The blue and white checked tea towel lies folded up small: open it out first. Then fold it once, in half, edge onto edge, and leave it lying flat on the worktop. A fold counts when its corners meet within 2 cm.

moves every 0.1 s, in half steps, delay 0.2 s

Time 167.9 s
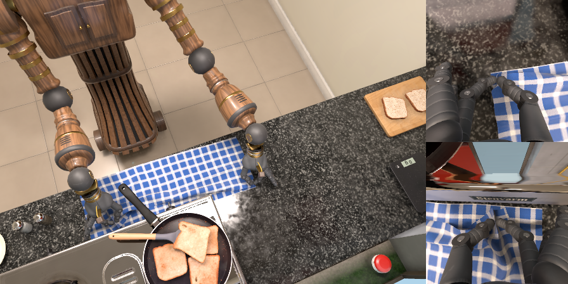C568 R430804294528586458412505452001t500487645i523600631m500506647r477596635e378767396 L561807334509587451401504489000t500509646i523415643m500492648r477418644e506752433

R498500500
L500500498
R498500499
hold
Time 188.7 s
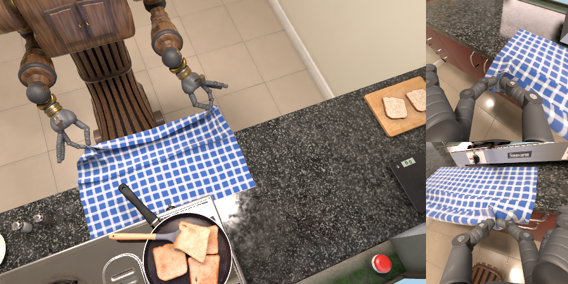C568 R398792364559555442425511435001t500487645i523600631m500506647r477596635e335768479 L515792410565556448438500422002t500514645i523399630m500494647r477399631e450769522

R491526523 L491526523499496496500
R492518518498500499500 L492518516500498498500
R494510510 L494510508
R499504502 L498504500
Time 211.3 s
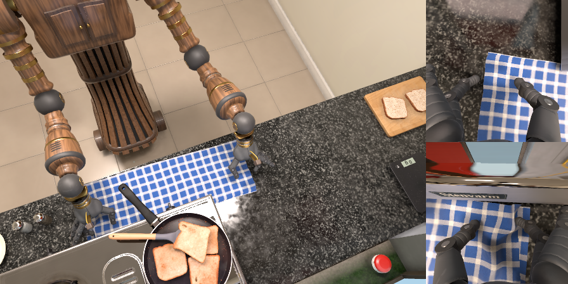C568 R419809290526587457412502452064t500459645i523603629m500540647r477603629e371768393 L553797341516587453407497463063t500541645i523398629m500460647r477398629e502761442

R496494499 L484514500
R492488500 L477522499
R487486505 L474524494
R485488516m500501500 L476526494
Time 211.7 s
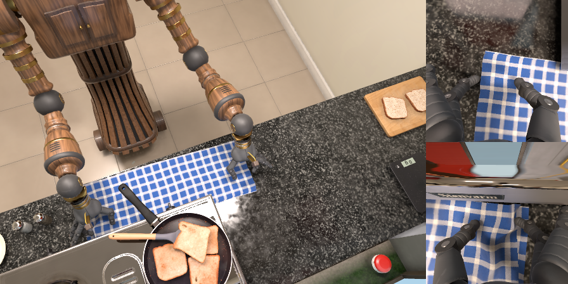C568 R419808289526587457412502452063t500459645i523603629m500539647r477603629e370768393 L550800340516587453407497463063t500541645i523398629m500460647r477398629e501761442

R488494528 L478526495
R493500531 L484522496
R499504529 L493516498
R501506520 L496512499
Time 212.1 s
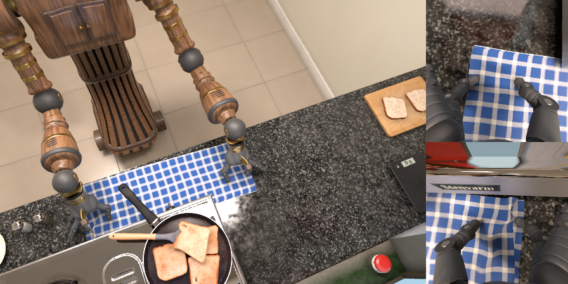C568 R416807293526587457412502452063t500459645i523603629m500540647r477603629e368770396 L545806338516587453407497463063t500541645i523398629m500460647r477398629e497764442

R502508510 L498510500
R503508503 L500506500
R499506504 L498502500
R499500502 L499502502
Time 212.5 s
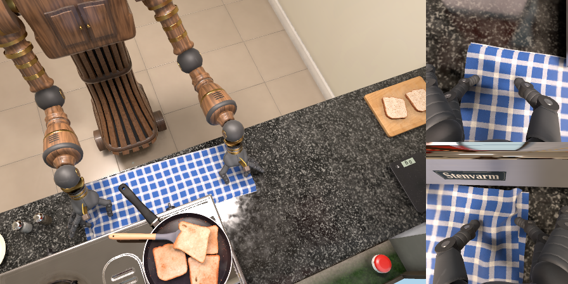C568 R416809297526587457412502452063t500459645i523603629m500540647r477603629e368772400 L545808338516587453407497463064t500541645i523398629m500460646r477398629e495764441

hold
R503500497
hold
R502500500
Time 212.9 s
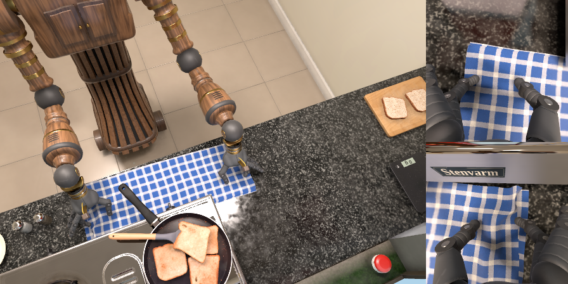C568 R416809297526587457412502452063t500459645i523603629m500540647r477603629e368772400 L544808338516587453407497463064t500541645i523398629m500460646r477398629e495764441

L500502502
hold
R502500500
L500502500
Lm500498501
hold
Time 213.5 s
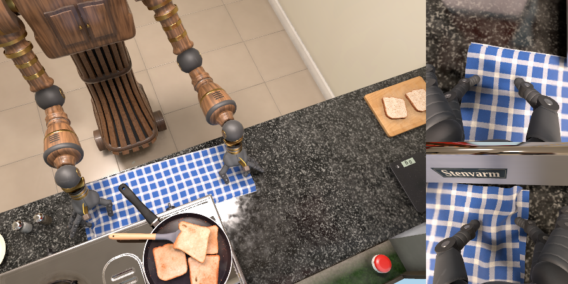C568 R416809297526587457412502452063t500459645i523603629m500540647r477603629e369772400 L545808338516587453407498463063t500541645i523398629m500461646r477398629e495764441

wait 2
R500496500
R502492501 L500502500m500497500
R507494502
R512498505 L500502500
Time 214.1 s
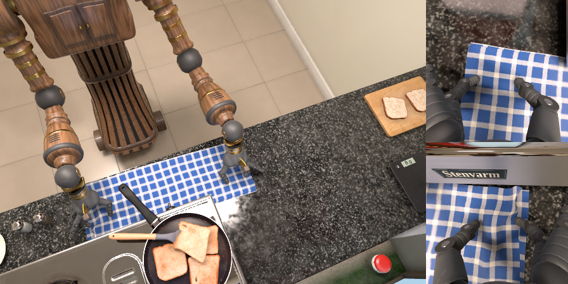C568 R417808297526587457412502452063t500459645i523603629m500540647r477603629e369772400 L545808338517587453407498463063t500541645i523398629m500461647r477398629e495764441

R507502504
R502504501 L500502498
R498506499
hold
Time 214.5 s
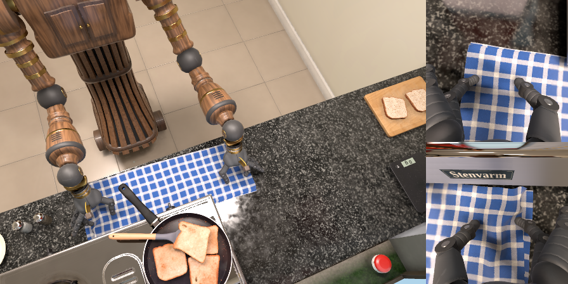C568 R418808298526587457412502452063t500459645i523603629m500540647r477603629e370771401 L545808338516587453407498463064t500541645i523398629m500459647r477398629e495764441

R495500497 L500502500
R493498498
R491500496 Lm500500501
R491500496
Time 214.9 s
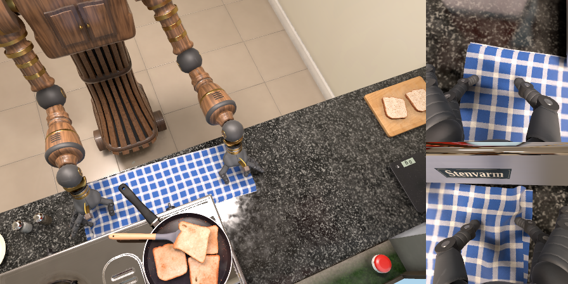C568 R417809297526587457412502452063t500459645i523603629m500540647r477603629e370772400 L544808338516587453407498463065t500541645i523398629m500459646r477398629e495764441

L500502502m500501501
Lm500501500
R500500500
Lm500501500
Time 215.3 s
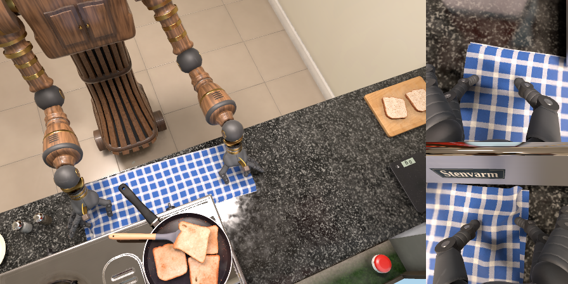C568 R416809297526587457412502452063t500459645i523603629m500540647r477603629e368772400 L544808338517587453407498463065t500541645i523398629m500459647r477398629e495764441

hold
L498502500
R502500500 L500502500
L502502500m500502500
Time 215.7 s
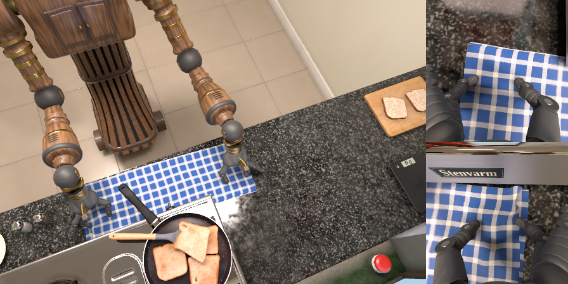C568 R415809297526587457412502452063t500459645i523603629m500540647r477603629e368772400 L544808338516587453407498463065t500541645i523398629m500459647r477398629e495764441

R502500500 L502502501
hold
R500500500 L500502500
R496500499
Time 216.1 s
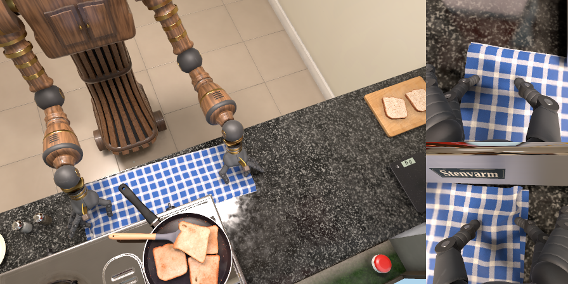C568 R416809297526587457412502452063t500459645i523603629m500540647r477603629e368772400 L545808338517587453407498463063t500541645i523398629m500460647r477398629e495764442

R491500496
R486500495 L498502499
R486500495
R486500495
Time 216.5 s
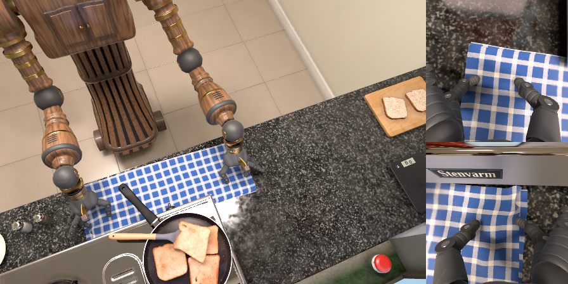C568 R415809296526587457412502452063t500459645i523603629m500540647r477603629e368772400 L545808338516587453407498463063t500541645i523398629m500461647r477398629e495764441

R489500497 L500502502
R491500498 L500502502m500499500
R496500499 L500502500
R497500497 L499502496
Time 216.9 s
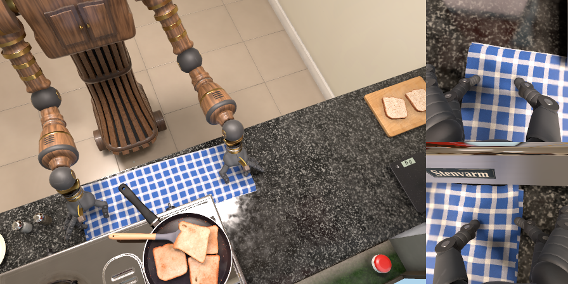C568 R412809296526587457412502452063t500459645i523603629m500539647r477603629e365772399 L545808339517587453407498463062t500541645i523398629m500462646r477398629e495764442

R498500499 Lm500498500
Lm500498501
hold
L500500500
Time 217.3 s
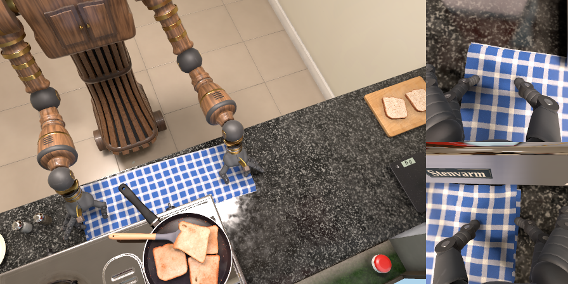C568 R411809295526587457412502452063t500459645i523603629m500540647r477603629e365772398 L545808338516587453407498463064t500541645i523398629m500460646r477398629e495764441

R502494500 L500496500
R500482502 L501484504
R498454515 L499454515
R497430530 L497428530m500501500
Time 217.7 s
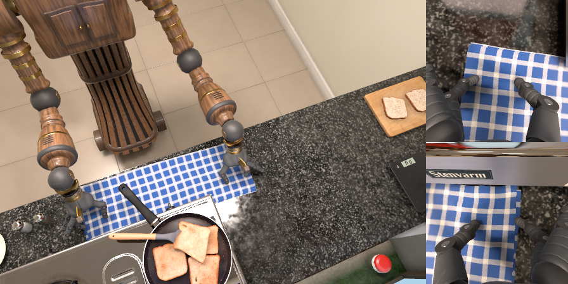C568 R411807295526587457412502452063t500459645i523603629m500540647r477603629e365772398 L544807338516587453407497463065t500541645i523398629m500459647r477398629e495764442

R494424541 L494424541
R493430549 L493430549
R492436551 L490436552
R489438554 L491438554
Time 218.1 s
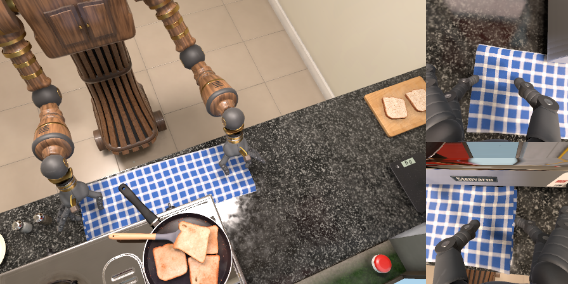C568 R410792303526586457412502452063t500459645i523603629m500540647r477603629e366773403 L543792346516587453407497463064t500541645i523398629m500460647r477398629e499765449

R487440557 L489438556
R488444550 L488444552
R491468531 L491466531
hold
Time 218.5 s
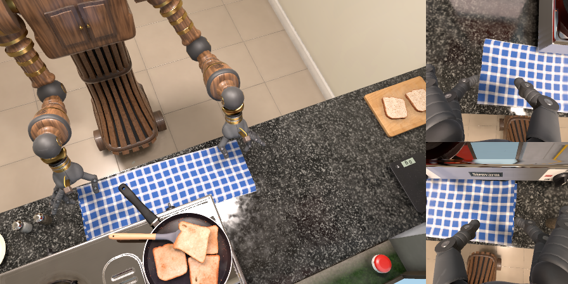C568 R408779315526586457412502452063t500459645i523603629m500540647r477603629e369775408 L540778358517587453407497463064t500541645i523398629m500460647r477398629e506765459

hold
hold
hold
hold
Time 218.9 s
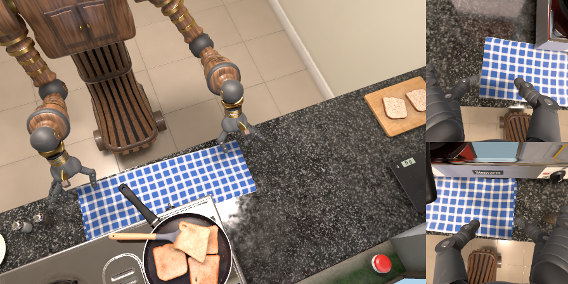C568 R407778316526587457412502452063t500459645i523603629m500540647r477603629e369775409 L540777359516587453407497463064t500541645i523398629m500460647r477398629e506765460

R499496504 L501498504
R500496502
R500498500 L502500501
L500498502
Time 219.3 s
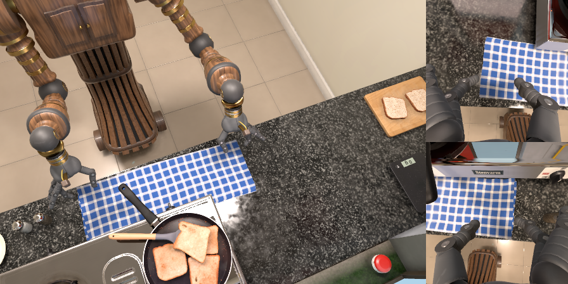C568 R407778316526587457412502452063t500459645i523603629m500540647r477603629e369775409 L540777359516587453407497463064t500541645i523398629m500460647r477398629e507764460

hold
R498500500 L498498499
hold
R500500498
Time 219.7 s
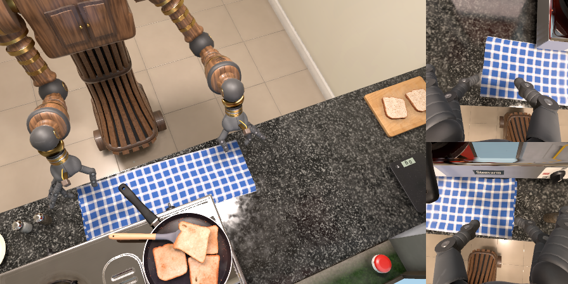C568 R407777317526587457412502452063t500459645i523603629m500540647r477603629e369775409 L541777360516587453407497463064t500541645i523398629m500460647r477398629e507764461

hold
hold
hold
hold
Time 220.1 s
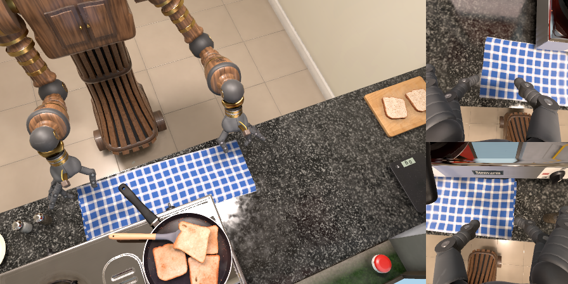C568 R407777316526587457412502452063t500459645i523603629m500540647r477603629e369775408 L540777359516587453407497463064t500541645i523398629m500460647r477398629e507764460

hold
hold
hold
hold
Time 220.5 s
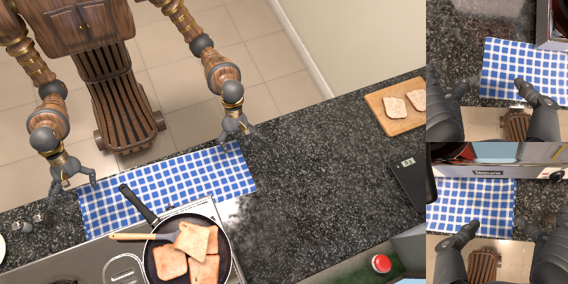C568 R407777316526587457412502452063t500459645i523603629m500540647r477603629e369775408 L540777359516587453407497463064t500541645i523398629m500460647r477398629e507764460

hold
hold
hold
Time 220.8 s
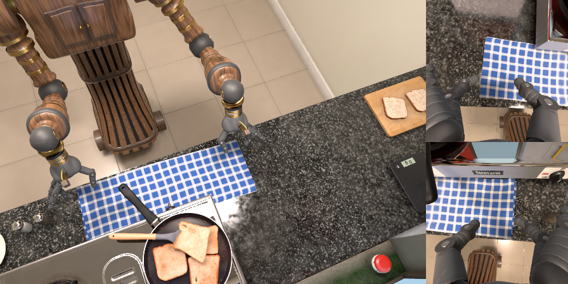C568 R407777316526587457412502452063t500459645i523603629m500540647r477603629e369775408 L540777359516587453407497463064t500541645i523398629m500460647r477398629e507764460

hold
hold
hold
R501498504 L501498504
L501498504
L503500503
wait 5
L498500499
hold
hold
L500498500
R500500500
done
